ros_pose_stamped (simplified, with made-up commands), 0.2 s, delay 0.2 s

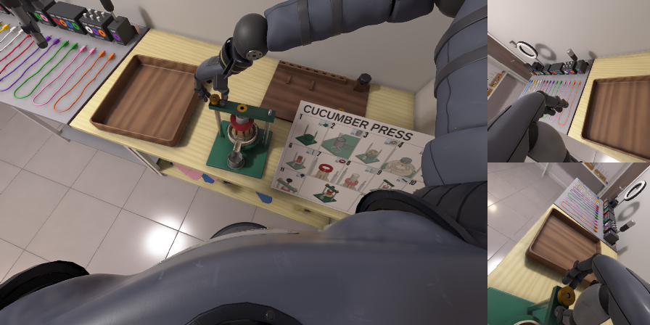R 508 -14 211, 0 -1 -100, 60 80 -1, 34, tips 15 22 124, 24 71 126, 6 71 125, -10 40 66, -22 40 59. L 551 269 430, 1 0 -100, -97 -26 -1, 96, tips 15 12 123, 21 -106 124, 4 -106 125, -13 -107 122, -28 -104 102. Base. Head -12 66. Camera 108 -13 653, 40 -8 -91, -21 -98 0
right_pose: {position: {x: 0.5080, y: -0.0137, z: 0.2114}, orientation: {x: 0.316, y: 0.949, z: -0.005, w: 0.001}}
right_gripper: {position: 0.0338}
right_thumb: {thumb_x: 0.0150, thumb_y: 0.0223, thumb_z: 0.1242}
right_index: {index_x: 0.0238, index_y: 0.0714, index_z: 0.1256}
right_middle: {middle_x: 0.0065, middle_y: 0.0708, middle_z: 0.1249}
right_ring: {ring_x: -0.0099, ring_y: 0.0403, ring_z: 0.0657}
right_little: {little_x: -0.0216, little_y: 0.0397, little_z: 0.0587}
left_pose: {position: {x: 0.5515, y: 0.2689, z: 0.4299}, orientation: {x: -0.794, y: 0.608, z: -0.002, w: 0.002}}
left_gripper: {position: 0.0960}
left_thumb: {thumb_x: 0.0151, thumb_y: 0.0120, thumb_z: 0.1231}
left_index: {index_x: 0.0211, index_y: -0.1057, index_z: 0.1242}
left_middle: {middle_x: 0.0040, middle_y: -0.1062, middle_z: 0.1253}
left_ring: {ring_x: -0.0125, ring_y: -0.1069, ring_z: 0.1215}
left_little: {little_x: -0.0281, little_y: -0.1044, little_z: 0.1022}
base: {forward: 0.0000, left: 0.0000, turn_left: 0.000}
head: {pan: -0.210, tilt: 1.153}

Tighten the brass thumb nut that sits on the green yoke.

right_pose: {position: {x: 0.5095, y: -0.0129, z: 0.2124}, orientation: {x: 0.081, y: 0.997, z: 0.000, w: 0.003}}
right_gripper: {position: 0.0341}
right_thumb: {thumb_x: 0.0150, thumb_y: 0.0222, thumb_z: 0.1239}
right_index: {index_x: 0.0236, index_y: 0.0714, index_z: 0.1260}
right_middle: {middle_x: 0.0065, middle_y: 0.0712, middle_z: 0.1247}
right_ring: {ring_x: -0.0099, ring_y: 0.0403, ring_z: 0.0654}
right_little: {little_x: -0.0216, little_y: 0.0387, little_z: 0.0597}
left_pose: {position: {x: 0.5518, y: 0.2692, z: 0.4301}, orientation: {x: -0.794, y: 0.608, z: -0.002, w: 0.001}}
